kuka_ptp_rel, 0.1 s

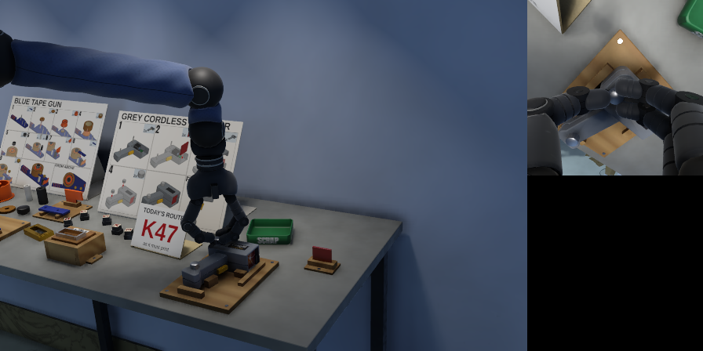R joints 101 -2 101 105 76 8 -106, 597 -672 889, -1 0 -100, 5 -100 0, 5, tips 0 -17 158, 15 9 159, -15 12 161. Torso joints 635. Camera -708 -585 1520, 93 -14 -34, -17 -98 -5

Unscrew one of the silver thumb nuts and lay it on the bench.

PTP_REL {A1 0.42, A2 0.03, A3 0.43, A4 0.15, A5 -0.58, A6 0.21, A7 -9.87}
GRIP(0.0)
